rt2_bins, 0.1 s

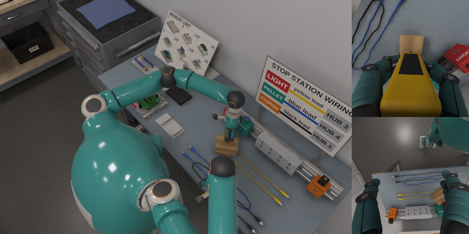R 170 -329 292, 1 0 -100, 0 100 0, 126, tips 0 -75 146, 12 74 147, -12 74 147. L 469 -105 145, -1 -1 -100, 74 67 -1, 35, tips 0 27 145, 12 -26 146, -12 -25 146. Base. Camera -109 -533 1206, 34 50 -80, 79 -61 -4

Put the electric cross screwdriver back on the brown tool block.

0 128 128 128 128 128 128 0 128 128 128 128 128 128 128 128 128 128 128 127 128 128 128 214 128 128 128 128 128 128 128 128 128 128 128 128
